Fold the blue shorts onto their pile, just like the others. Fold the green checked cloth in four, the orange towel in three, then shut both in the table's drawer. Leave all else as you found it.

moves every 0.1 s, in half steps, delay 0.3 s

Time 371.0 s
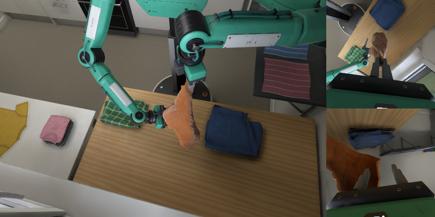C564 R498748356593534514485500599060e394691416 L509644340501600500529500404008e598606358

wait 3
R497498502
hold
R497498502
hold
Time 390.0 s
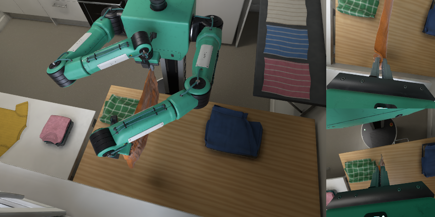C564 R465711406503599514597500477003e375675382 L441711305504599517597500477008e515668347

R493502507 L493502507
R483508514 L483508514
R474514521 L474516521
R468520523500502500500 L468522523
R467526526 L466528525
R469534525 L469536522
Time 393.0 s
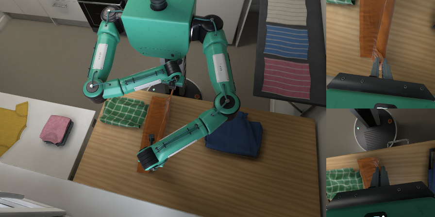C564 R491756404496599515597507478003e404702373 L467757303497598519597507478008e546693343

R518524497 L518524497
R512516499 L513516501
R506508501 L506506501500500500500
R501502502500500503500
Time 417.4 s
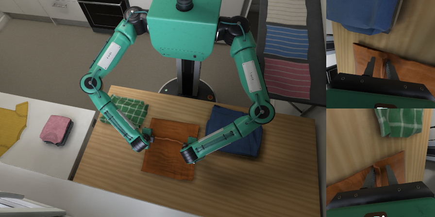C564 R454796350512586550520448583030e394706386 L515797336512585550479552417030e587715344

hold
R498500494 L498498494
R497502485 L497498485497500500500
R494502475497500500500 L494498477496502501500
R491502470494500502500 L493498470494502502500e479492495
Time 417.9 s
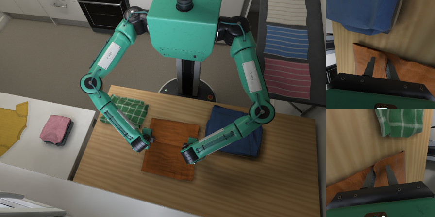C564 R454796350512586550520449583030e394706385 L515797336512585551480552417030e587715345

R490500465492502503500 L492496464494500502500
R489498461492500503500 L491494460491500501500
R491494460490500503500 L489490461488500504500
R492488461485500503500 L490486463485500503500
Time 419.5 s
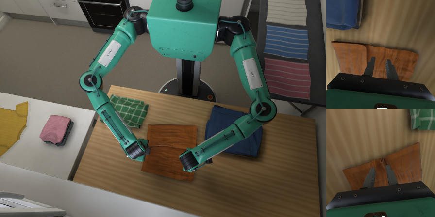C564 R449786323505597523523476594030e398697382 L510786310505597523477523405030e585704342

R501498502 L501498502
R501498502498500501500
hold
hold
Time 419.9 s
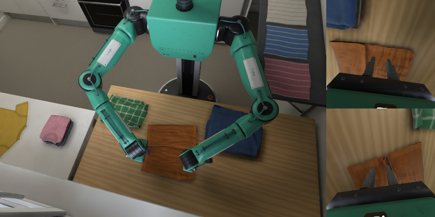C564 R448784321505598521523479595030e397696382 L510785308504598520477521405030e585703342

R500498503
hold
R500498503
R498498504
hold
R500498503
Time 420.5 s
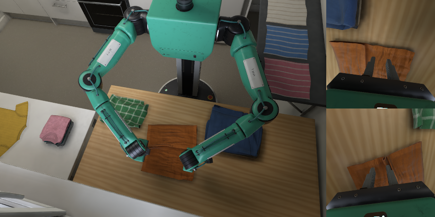C564 R449784321504598520523479595030e397696382 L510785308504598520477521405030e585703342

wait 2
R500498493499500498510 L500498493497500500510
R500498480497500500500 L499498481
R499498468496500501500 L497498468496500501500
R498500460494500502500 L495498459494500502500
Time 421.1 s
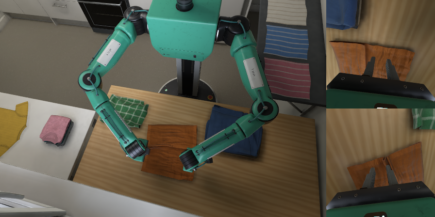C564 R448784321504598520523479595030e397696382 L510785308504598520477521405030e585703342

R498502452491500501500e536508482 L493500453491500501500
R497502448490500503500e539508482 L493502449491500501500
R495506449490500503500e542514480 L491508450491500501500
R493514453491500501500 L492514454491500501500
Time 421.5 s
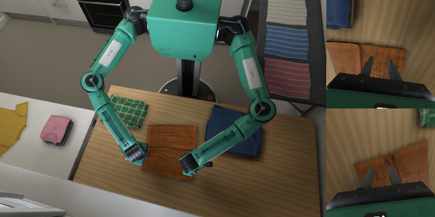C564 R448784315504598518523482596040e400697380 L510785302504598517477518404040e583704341

R495522462493500500500 L493522463491500501500
R496528474494500502500 L496528474
R498526487 L497526485496500501500
R500518493 L497518492
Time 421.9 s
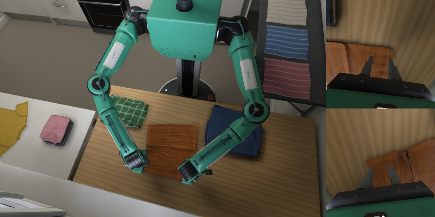C564 R447786304503599512523488597040e408699377 L508787291503599512477512403040e576705341

R499508498497500500500
L500500503
L500498503
hold
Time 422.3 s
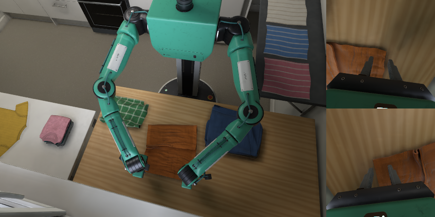C564 R447792299503600509523490597040e412704376 L507792287503600509477509403040e573709341

R500500503 L501500502
R500508503 L501508504e488502501
R500516503 L501516504
R500520503501500502500 L501520504
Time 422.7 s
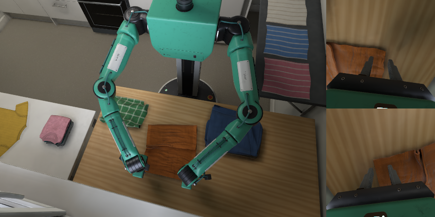C564 R447792299503600508523491597040e412704376 L507793287503600509477509403040e572709341

R501522504 L501522504
R501522504 L501522504500500503500
R501520504498500501500 L501520504
R501510504 L502512503
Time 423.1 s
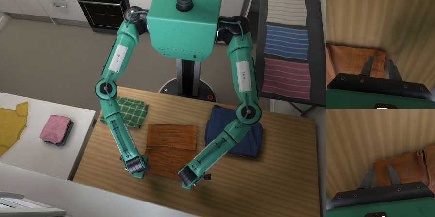C564 R446796299502600509523491597040e413706376 L507797287503600509477509403040e571710341

hold
hold
R500498503
hold
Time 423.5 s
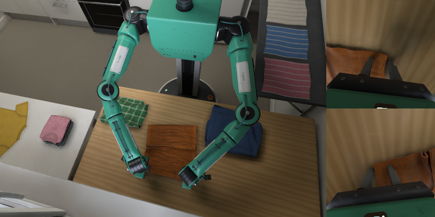C564 R447800300502600509523491597040e415708376 L507800287502600509477509403040e571712342

R500502503 L500500503
R500504503 L500502503
R500506503 L500504503
L501506502
L501506502
L500506503
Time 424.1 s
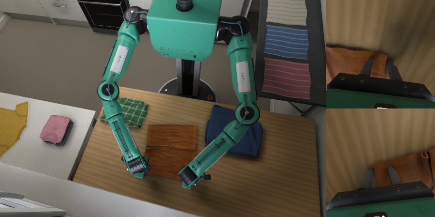C564 R447800300502600508523492597040e415709376 L507801287502600508477509403040e571713342

hold
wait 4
R501504504500500500490 L501506502502500499460
R501504504500500500490
R500504503500500500490 L500504503
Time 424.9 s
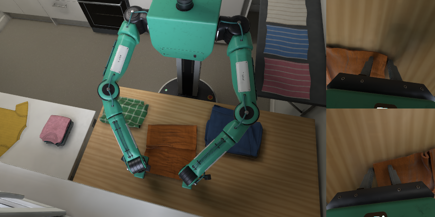C564 R447800300502600508523492597040e415709376 L507801287501600508477508403040e571713342

R498504501501500502490
R498506501501500502490
R500506503500500500490
R500506503499500498494
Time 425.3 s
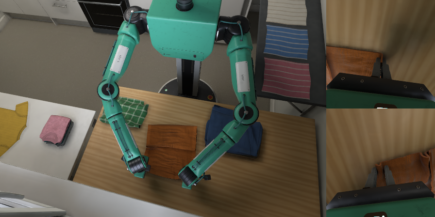C564 R447800300502600508523492597021e415709376 L507801287502600509477509403003e570713342

R498504501500500500495
hold
R500506503
hold
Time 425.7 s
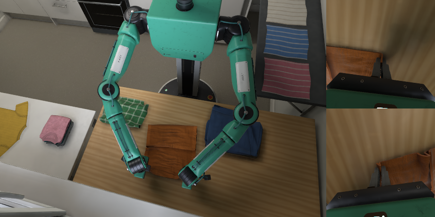C564 R447800300502600509523491597006e415709376 L507801287502600509477509403003e570713342

R500506503498498501490
hold
R500504503
hold
R500506503
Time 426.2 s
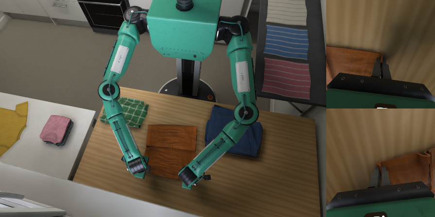C564 R447800300501600509523491597005e415709376 L507801287502600509477509403003e570713342

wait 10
R499502498496498501500 L502502503497500500500
R498498494491496501500 L502498503496498501500
R498492487487494502500 L502490503496494501500
R499486481482494503500 L504484502494492502500
R498482477480492502500 L502478503494492502500
